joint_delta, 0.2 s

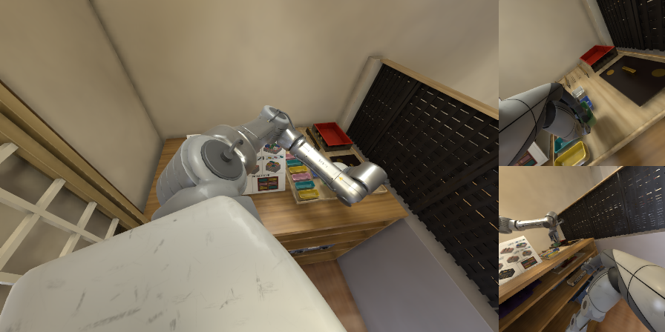R joints -60 5 10 138 91 -68 -27, 139 -166 55, 0 85 -52, 99 8 14, 104, tips 9 -10 133, 25 112 135, 6 113 135, -11 113 131. L joints 53 51 -77 111 37 -108 140, 603 304 98, 3 7 -100, -36 -93 -8, 0, tips 17 -42 135, 25 -57 134, 6 -56 133, -11 -43 71. Torso joints 847. Base. Head 64 48. Camera 87 71 694, 29 60 -75, 90 -43 0

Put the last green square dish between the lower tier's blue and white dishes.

R500500500499500500499500t500500500i500500500m500500500r500500500 L519556523555520517443500t502487496i499506497m500507496r500500500 T501 B500500500
